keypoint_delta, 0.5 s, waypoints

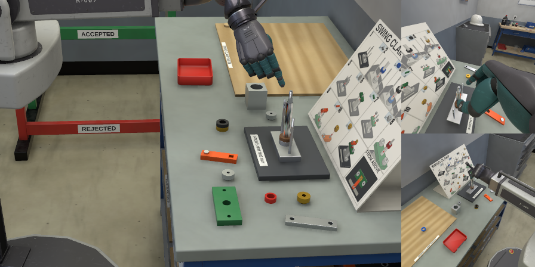R 191 605 1303, 52 85 1, 2 0 -100, 22, tips 15 19 122, 16 76 123, 6 36 86, -9 31 78, -18 32 69. Camera 1661, 1 50 86, 100 -3 0

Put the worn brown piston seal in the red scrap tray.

R526506468493499524508499516t500501500i500500500m500500501r500500499l500500501
